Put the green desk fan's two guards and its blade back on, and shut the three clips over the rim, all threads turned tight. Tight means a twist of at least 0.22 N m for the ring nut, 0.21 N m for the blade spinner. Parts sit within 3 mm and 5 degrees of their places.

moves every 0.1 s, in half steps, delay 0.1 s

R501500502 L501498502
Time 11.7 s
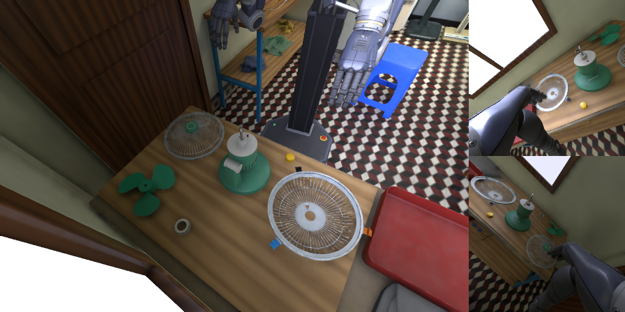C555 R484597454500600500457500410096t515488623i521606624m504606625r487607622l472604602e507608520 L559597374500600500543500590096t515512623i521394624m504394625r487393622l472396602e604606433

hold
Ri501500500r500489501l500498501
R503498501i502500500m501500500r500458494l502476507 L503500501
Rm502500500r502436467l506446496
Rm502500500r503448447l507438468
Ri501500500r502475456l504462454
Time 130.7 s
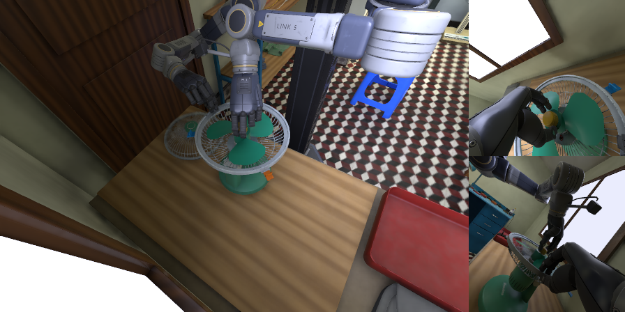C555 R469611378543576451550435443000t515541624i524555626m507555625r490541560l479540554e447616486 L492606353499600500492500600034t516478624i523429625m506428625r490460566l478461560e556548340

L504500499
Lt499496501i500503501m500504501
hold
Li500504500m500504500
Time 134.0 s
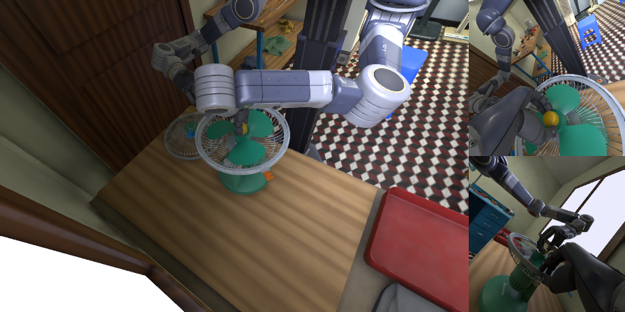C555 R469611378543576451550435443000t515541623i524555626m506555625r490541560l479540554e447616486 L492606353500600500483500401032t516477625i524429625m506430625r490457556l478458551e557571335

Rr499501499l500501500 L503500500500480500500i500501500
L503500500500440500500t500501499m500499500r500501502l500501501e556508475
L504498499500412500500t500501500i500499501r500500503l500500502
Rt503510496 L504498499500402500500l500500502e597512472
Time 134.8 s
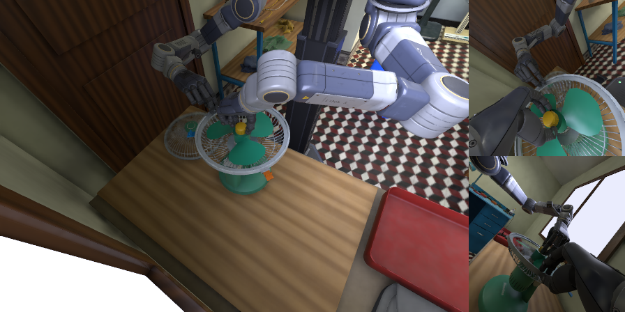C555 R470611378543576451550435443000t515541623i524555626m506555625r490542559l478541554e447616486 L492606353500600499583499444034t515478624i524429625m506429625r490459562l478460555e587571328

L501498502501406502500r500499503l500500503e548420507
Rt503513495i497488495m500491496r500500499l500500499 L501500502501414502500r500500502l500500502
L501500502500418500500r500500502
L501500502500418500500r500501501l500500501e480452510
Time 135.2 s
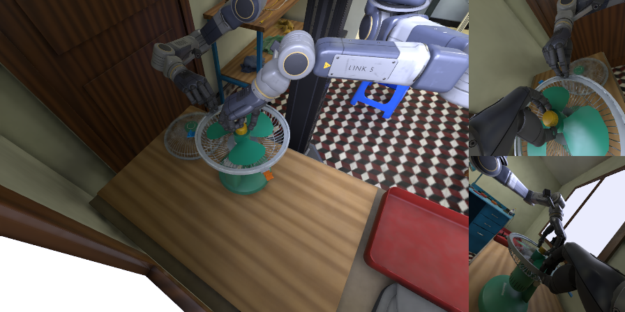C555 R470611378543576451550435443000t515541623i523554625m506555625r490542558l478541553e447616486 L492606353501600499600499508035t515478624i524428625m506428625r490459565l478460558e593553330

L501498502501418502500r500501501e460498500
L500498500501414502500r500501501e440504500
L500500500500406500500l501501501
L500500500500400500500e405466524
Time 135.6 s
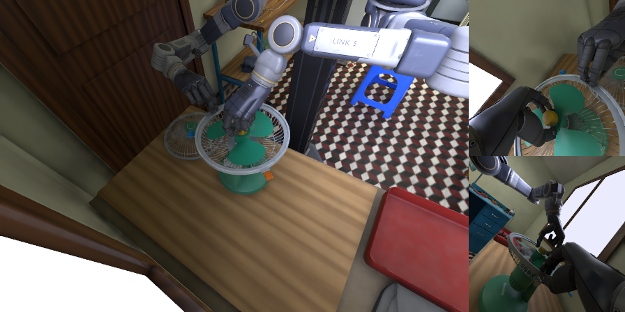C555 R470611378542576451550435443000t515541623i523554625m506555625r490542558l478541553e447616486 L492606353500600500580500560035t515478624i524428625m506428625r490460566l478460558e585552330

L500498500500398500500
L503498500500398500500e400484537
L503500500500400500500e407486543
L503500500499418498500e428490537
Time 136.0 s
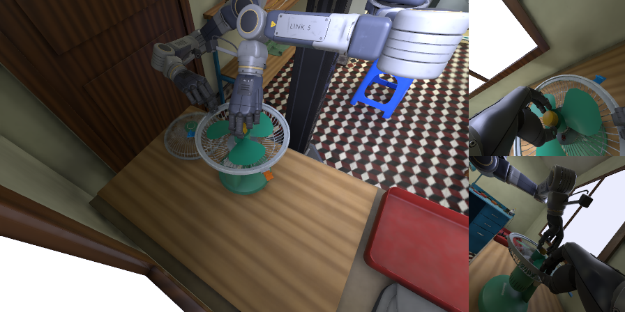C555 R470611378543576451550435443000t515542623i523554625m506555625r490542558l478541553e447616486 L492606353499600500508500600035t515478624i524428625m506428625r490460566l479461559e560546339

L503500500500458497500
L503500500
hold
L504500502500500500500t500495500i500505500m500504500
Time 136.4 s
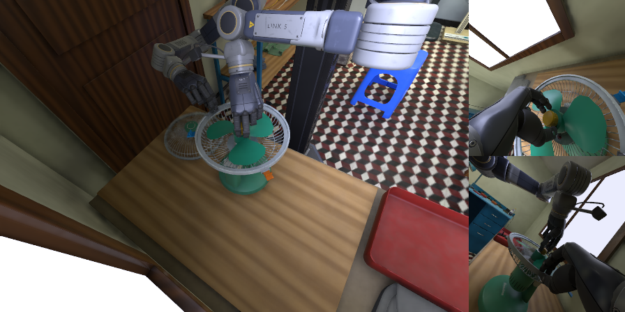C555 R470611378543576451550435443000t515542623i523555625m506555625r490542558l478541553e447616486 L492606353500600500489500599035t515478624i524428625m506428625r490460566l479461559e555545341

hold
Rt502512495m499491495r500500499 Lt500495500i500505500m500504500
Lt500498500m500504500
Lt500496499m500502499
Lt501485496i499507498m500506498r500499498l500500498
Lt502475491i498512496m500510495r500500497
Lt503472490i498514495m500512495l501500497
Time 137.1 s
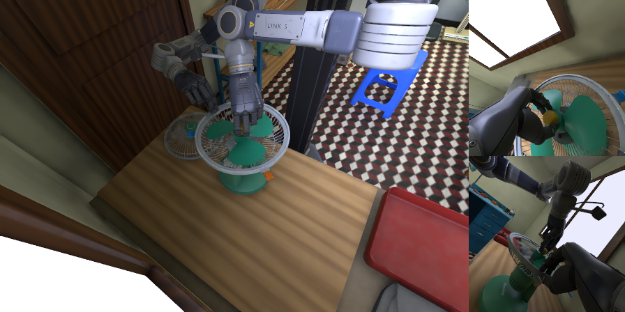C555 R470611378543576451550435443000t514542623i523555625m506555624r490542558l478541553e447616486 L492606353500600500489501599025t515473624i524433625m506433625r490460565l479461558e555546341

L502498499500518500500i498515495m500513495r500500497
L502498499500556500500i498515496r500500497l501499498
L502498499501584502500r500500497l500500498
L503498500501594502500i498514496r500500497l500500498e584530459
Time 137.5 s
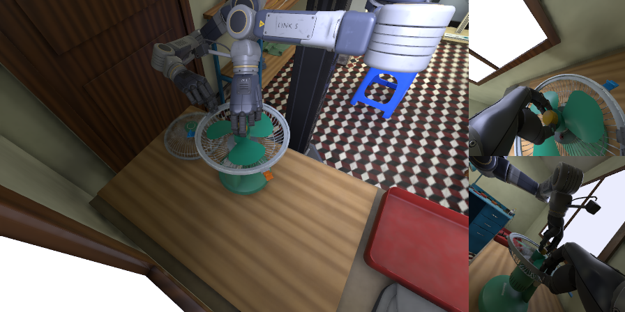C555 R470611378543576451550435443000t514542623i523554625m506555624r490542558l478541553e447616486 L492606353500600500525500597023t515472624i524434625m506434624r490460561l479460555e564546337

L503500500500594500500
L500500500500594500500r500499497l500499498e590536470
L501500502500594500500
L501500502500592500500
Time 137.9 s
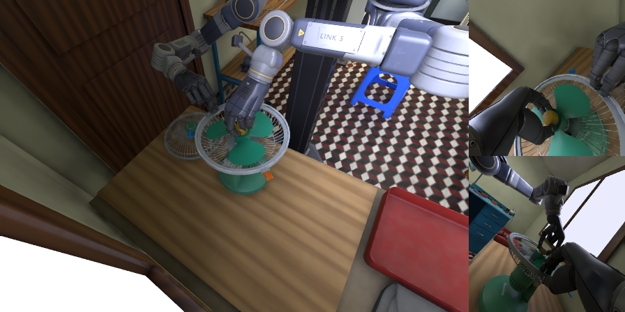C555 R470611378543576451550435443000t514541623i523554625m506555624r490542558l478541553e447616486 L492606353501600500577500563023t515472624i524434625m506434624r491459558l479460553e579552331

L501500502500590500500m500512496r499499498l500499498e556552488
L501498502500588500500
L501498502500588500500
L501500502500590500500t503473490r500498499
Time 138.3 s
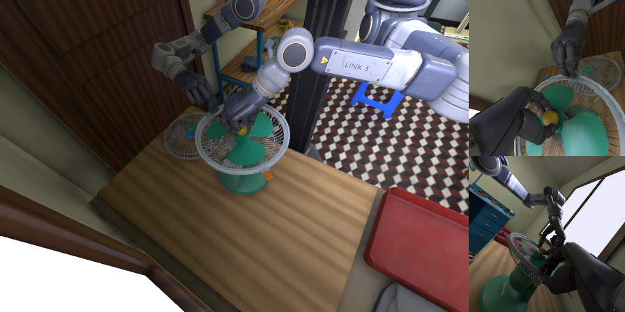C555 R470611378543576451550435443000t514541623i523554625m506555624r490542558l478541553e447616486 L492606353501600500600499501023t515472624i524434625m506434625r490459556l478459551e591563328

Re500504497 L500500503500588500500e472550499
L500500503500572500500
L501498504498554501500
L502498503498548501500
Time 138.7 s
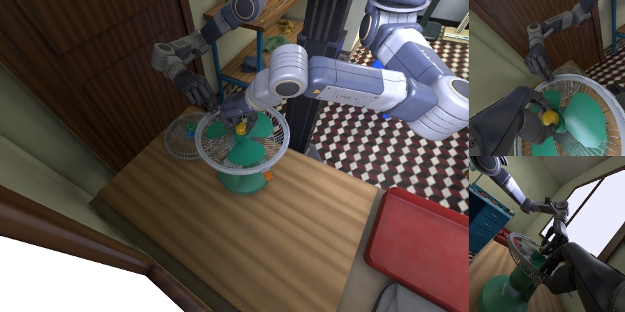C555 R470611378543576451550435443000t514541623i523554625m506555624r490542558l478541553e447616486 L492606353500600500584500446023t517473624i524434625m506434625r490457556l478458551e587574328

L502500503500546500500e462504503
L502500503499544498500
L504500505499546498500t498472490m500510496
L504500505499546498500
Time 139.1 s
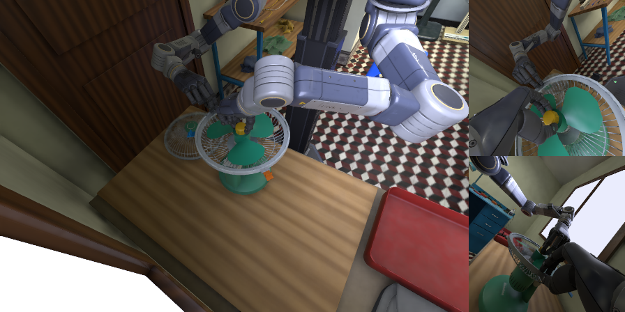C555 R470611378543576451550435443000t514541623i523554625m506555624r490542558l478541553e448616486 L492606353499600500559501419023t520473624i523434625m506435625r490457556l478458551e578577329

L504500505499546498500e453490508
L504498505499546498500t495472490e459480508
L505498504499544498500
L505498504497528500500
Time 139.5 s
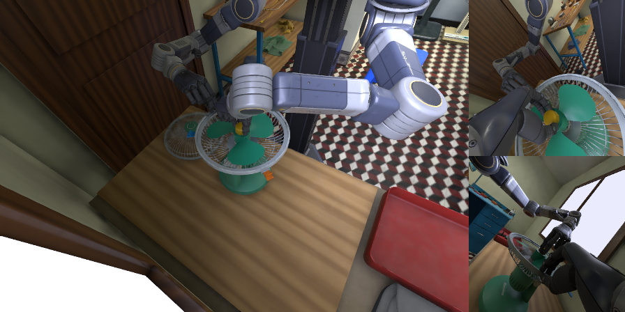C555 R470611378543576451550435443000t515541623i523554625m506555624r490542558l478541553e447616486 L491606353500600501533501406023t520473624i523433625m506436624r490457556l478458551e572575330

L505498504t493473490m500508497
L505498504499504498500
Lt491474491m501507497
hold
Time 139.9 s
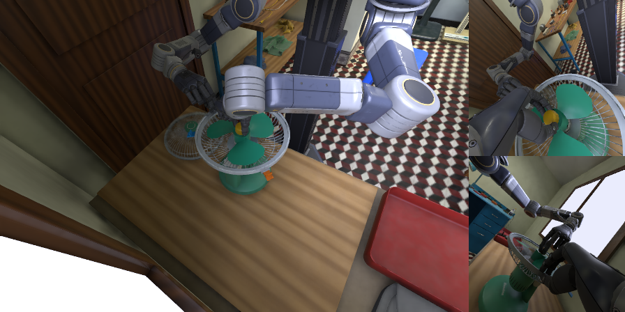C555 R470611378543576451550435443000t515541623i523554625m506555624r490542558l478541553e448616486 L492606353499600501526501403022t520472624i524433625m505436625r490457556l478458551e568574331

L503500500500500500500t490475491i499514496
hold
Rt501512496m499492497l501500500 Lt489475490
hold
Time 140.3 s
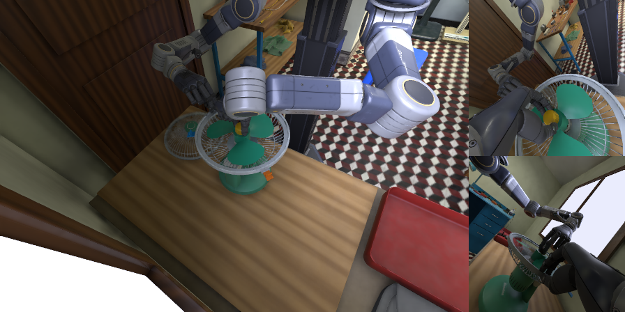C555 R470611378543576451550435443000t515541623i523554625m506555624r490542558l478541552e448616486 L492607353499600501527502404023t519472624i524433625m506436625r490457556l478458551e569575331

L501500502500500500500
hold
hold
hold
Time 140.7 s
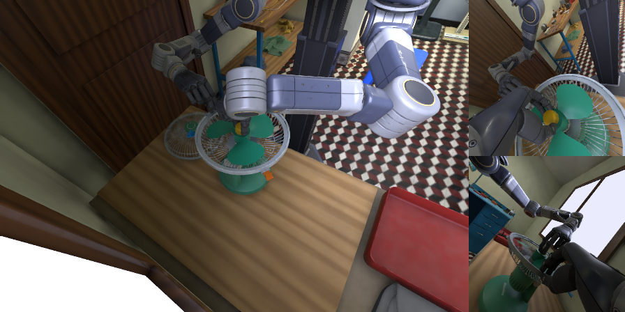C555 R470611378543576451550435443000t514541623i523554625m505555625r490542558l478541552e448616486 L492607353499600501528502404023t518472624i525434625m506435625r490457556l478458551e569575330

Lt493476492i498512497
L502498503497504500500t495488497i499506499m500504499
L504498505496506498500t500501500i500499500m500499500
L504498505497506500500t500501500i500498500m500498500
L504500502500504500500t500502500i500497500m500497500
L503500500t499502499i500496500m500496500
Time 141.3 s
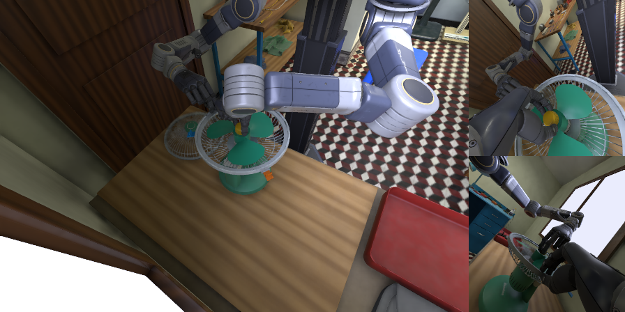C555 R470611378543576451550435443000t514541623i523554625m505555625r490542558l478541552e448616486 L492606353500600500525500403027t519476625i525432626m506434625r490457556l478458551e568574331

Lt498503499i500496500m500495500r500502502l500501502
Lt497503500r500501504l500501503
Li499499500m501498500r500502507l501502506
R503500500500500500500 Lt498500501r500501506l500500504
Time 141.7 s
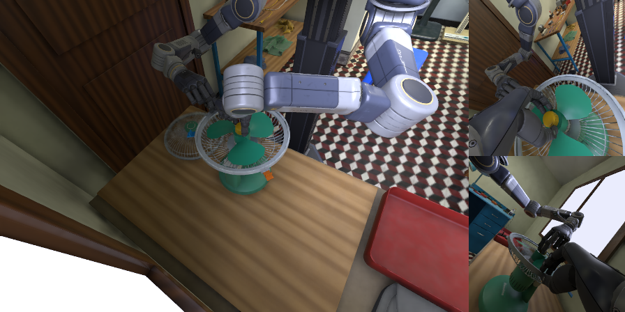C555 R470611378543576451550435443000t514541623i523554625m505555625r490542558l478541552e448616486 L492606353500600500524500403035t516479624i525428626m506429625r490458558l478460553e568574331

Lt499499500r500500504l500500502
Rt501510496i499491496m501494497 Lr500500502l500500502
Rt501505498i500495498m501498499r500500501 Lr500500502
Rt501500500i501500500m501500500r500500502l500499502
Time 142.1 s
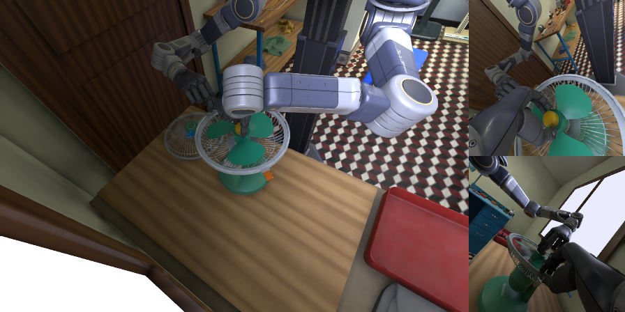C555 R469611378543576451550435443000t514543623i523551624m506553624r490542558l478541552e448616486 L492607353500600500524500403035t515478624i524428626m507429625r490459564l478460557e568574331

R503498500500500500500 Lr500500502l500500502
Rr500499503l500499503 Lr500501501
Rt500502500
Rr500499502 Ll501501501
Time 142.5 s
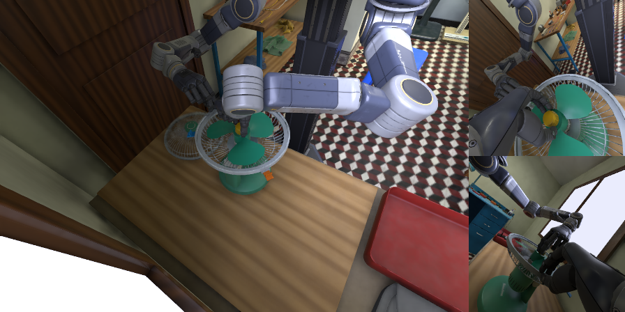C555 R469611378543576451549435443000t515541623i524552624m506553624r490541561l478540555e448616486 L492607353500600500524500403035t515478624i524428626m507429625r490460566l478460559e568574331

Rm500499500l501500501
R504504499t500501500 L503496500
R506510498501500502500t500500499i500499500m500499500r500500499l500500499 L503490500
R506512498t500498500i500501500m500501500 L510480497498500504500t500508500i500493500m500492501
Rt500496500i500503500m500503500 L522468489498498511500t500513500i500488500m500487501
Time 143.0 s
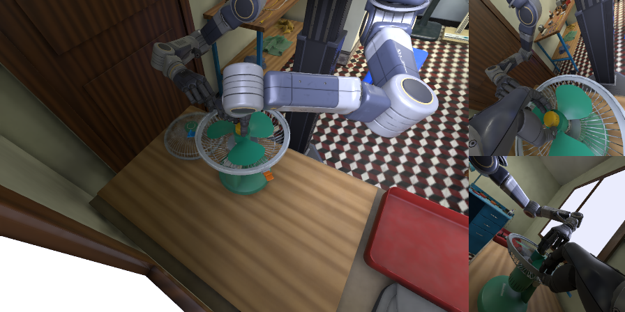C555 R469611378542576450549435443000t515542623i524553625m506554624r490541561l478540556e448616486 L492605353500600500524500403035t515478624i524428626m507428625r490460566l479461560e569574330

Rt500495501i500504500m500504500 L536460475499496518500
Rt500492500i501508500m500508500r500500501l500500501 L558460461498494527500e584506485
R504504499t500489500i501513500m500513501r500500502 L576468448497494532500e612518489
R501496504t500491501i500513500m500513501r500499503l501500504 L587478437498494537500i500499500e619532498
